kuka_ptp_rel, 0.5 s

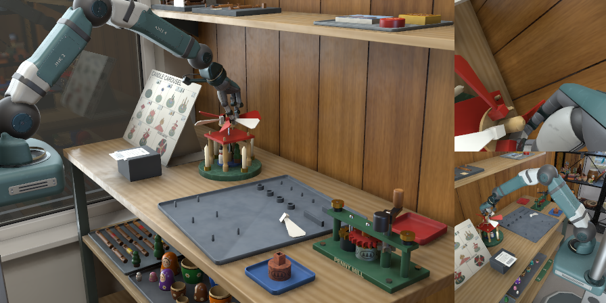R joints -4 36 87 17 -22, 727 50 189, 10 -22 -97, 93 37 1, 1, tips 16 35 124, 16 57 125, 6 45 63. Torso joints 637. Base. Camera -173 -1428 637, 48 82 -31, 86 -51 -3

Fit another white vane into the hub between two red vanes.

GRIP(8.3)
SET_thumb({thumb_x -0.3, thumb_y -8.1, thumb_z 1.1})
SET_index({index_x -1.2, index_y 7.8, index_z 1.2})
